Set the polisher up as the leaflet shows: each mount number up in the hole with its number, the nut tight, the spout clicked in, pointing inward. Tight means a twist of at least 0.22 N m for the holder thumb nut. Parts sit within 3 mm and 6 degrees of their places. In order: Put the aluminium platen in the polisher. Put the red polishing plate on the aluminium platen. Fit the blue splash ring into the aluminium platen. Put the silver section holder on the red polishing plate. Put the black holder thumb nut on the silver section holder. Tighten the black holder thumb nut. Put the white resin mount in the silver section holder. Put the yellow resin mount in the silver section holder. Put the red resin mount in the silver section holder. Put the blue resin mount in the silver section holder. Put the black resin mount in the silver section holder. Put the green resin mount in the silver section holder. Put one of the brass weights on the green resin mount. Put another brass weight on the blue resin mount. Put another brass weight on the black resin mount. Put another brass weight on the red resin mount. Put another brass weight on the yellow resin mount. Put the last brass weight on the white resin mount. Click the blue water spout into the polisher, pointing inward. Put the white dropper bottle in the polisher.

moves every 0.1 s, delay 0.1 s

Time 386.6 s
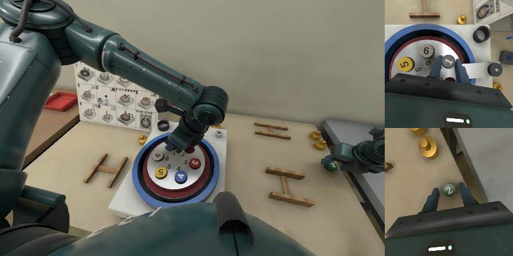C545 R631619318515594530589500454048e636538233 L485590320453585524546500589030e443514320 E512545

hold
hold
R500500500500500500460 L500501500500500499511
R500500500500500500460
R500500500500500500460
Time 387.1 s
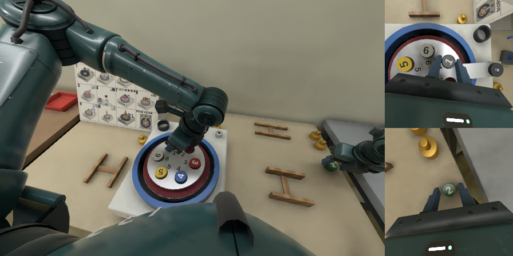C545 R631619318515594530589500454040e636538233 L485590320454585525546499589038e442514320 E512545

R500499500500500500465 L499500500
hold
R500500500
R500495500 L500495500
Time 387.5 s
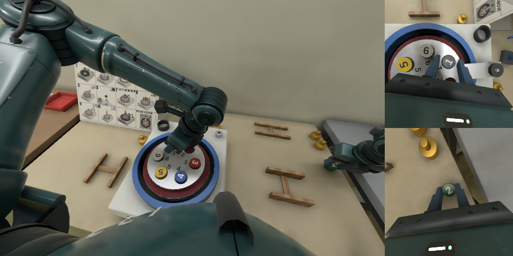C545 R631619318515594530589500454030e636538233 L485590320454585524546500589041e442514320 E512545

R500486500 L500486500
R490476500500499500500 L495481502500504500500
R474470500500497500500 L485484507499511499500
R460469500500495499500 L476491511499516497500e461492490
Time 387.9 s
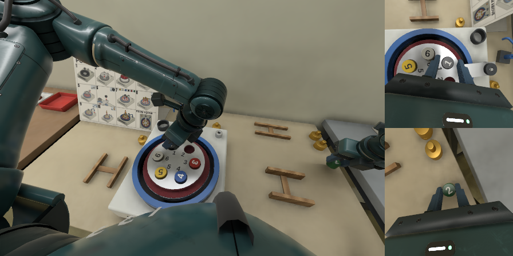C545 R628612318515594530589500455030e636537232 L484584321455585526550500587041e440512319 E512545

R453471500500494499500 L471498512498518497500
R450475500499493500500 L471501511498518497500
R449478500499494501500e496486518 L471503512498518498500
R448480501500494501500 L470503512497518498500
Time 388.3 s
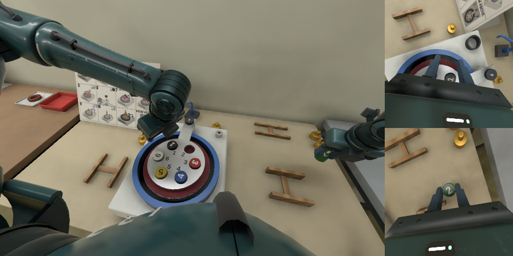C545 R608600318513594531593499463030e636534234 L472583326467588534570499571041e421511314 E512545

R447481500500494500500 L470503511497518498500
R446482500500494500500 L470503511497519498500
R446484500500494500500 L470503511497519498500
R445485500499493500500 L470503511497518499500
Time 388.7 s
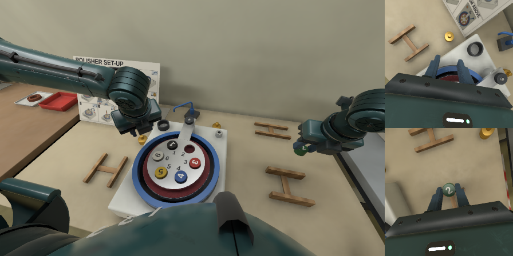C545 R586592318510594533596499471030e632528245 L459585330479591537587500549041e400517304 E512545

R445486500499493500500e480482537 L470503511497518499500e462518465
R445487500500494501500e476481538 L470503511497519499500
R445489500500494501500e474483537 L470503510497519500500
R445490500500494500500e469485538 L471502510497517500500
